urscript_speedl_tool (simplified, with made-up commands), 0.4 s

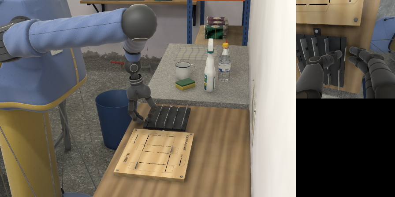R -51 907 1652, 15 99 -2, -96 15 22, 20, tips 0 -22 177, 15 20 178, -15 21 178. Base. Camera 936, -2 44 90, 100 4 0

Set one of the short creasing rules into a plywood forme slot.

speedl(in_tool([0.000, -0.001, 0.002, 0.00, 0.00, 0.00]), a=5)
rq_move(255)
set_thumb([0.000, 0.009, -0.002])
set_index([0.000, -0.009, 0.000])
set_middle([0.000, -0.008, 0.000])
set_base([0.000, 0.000, 0.000])
